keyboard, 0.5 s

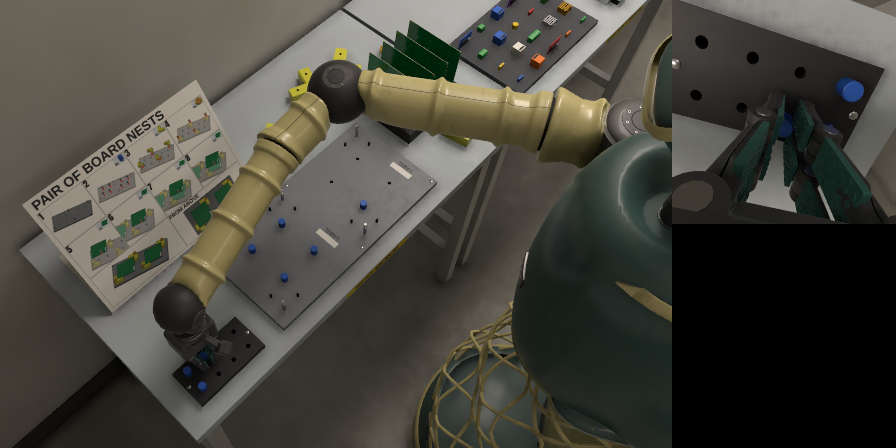R -263 1294 457, 0 100 0, -69 0 -73, 12. Base. Camera 1317, 0 86 50, 100 0 0

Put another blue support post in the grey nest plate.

> d3 r36 w4 x5
